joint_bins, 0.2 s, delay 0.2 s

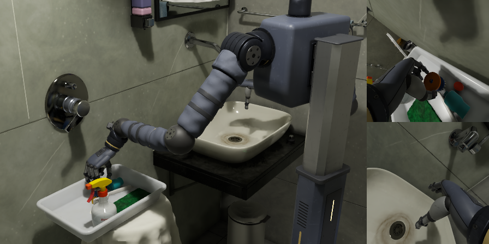R joints -3 25 -14 117 16 -44 9, 519 -182 944, 41 12 -90, 86 27 43, 96, tips 15 -12 123, 21 106 124, 4 106 125, -13 107 122, -28 104 102. L joints 3 40 -4 79 3 -77 85, 435 570 806, -1 0 -100, -14 -99 0, 37, tips 16 -10 124, 15 -79 125, 6 -43 71, -10 -40 64, -22 -39 57. Torso joints 811. Base. Camera -911 1148 1622, 75 -54 -38, -58 -81 0

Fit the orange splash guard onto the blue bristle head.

128 128 128 128 128 128 128 255 128 128 128 128 128 128 128 128 128 128 128 128 128 128 128 129 126 127 124 126 132 129 90 128 128 128 128 128 128 128 128 128 128 128 128 128 128 128 128 128 128 128
